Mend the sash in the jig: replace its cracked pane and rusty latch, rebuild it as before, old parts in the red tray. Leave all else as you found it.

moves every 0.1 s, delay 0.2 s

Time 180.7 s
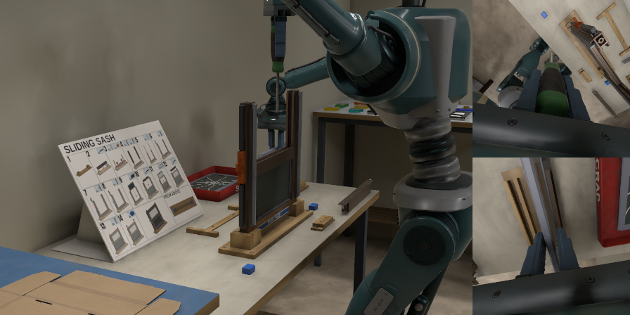C511 R533602762500600500411500547012e601522746 L524515606500600500487500599029e512472532

hold
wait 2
R500482500
R500463500
R499444500
R499435498
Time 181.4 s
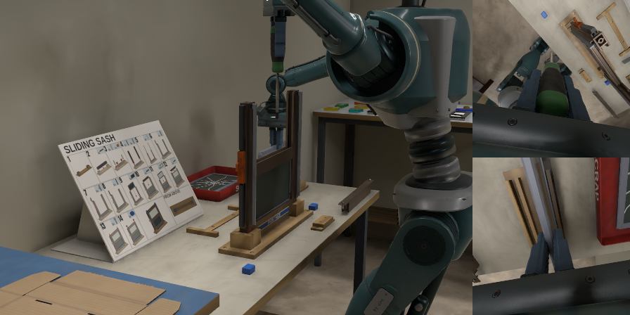C511 R533598763500600500412500547009e602521746 L523515606500600500487500599029e512472532

R498430495e508473501
R498431491
R497432488
R496434485
R494434484e493476496
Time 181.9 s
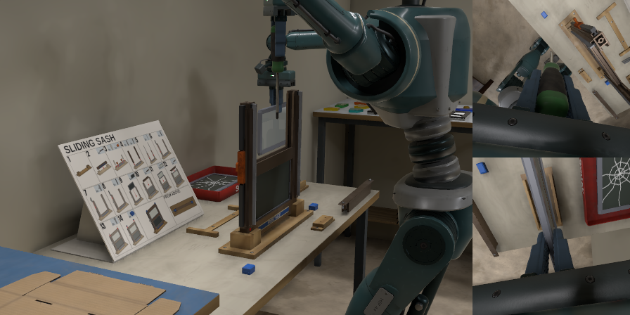C511 R532565760500600500411500546009e606509747 L524515606500600500487500599029e512471532

R494434483e491472494
R495433484
R496434483
R495437477e487468488
R495443468501500500500e491458484
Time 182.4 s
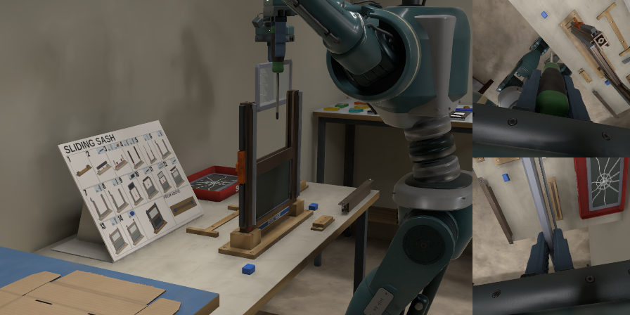C511 R530530751500600499411500546009e603497745 L523515606500600500487500599029e512471532

R496454456e496458482
R497468445e498464482
R497483438e497474485
R497493435e494481487
R497499433500500500500e490485487
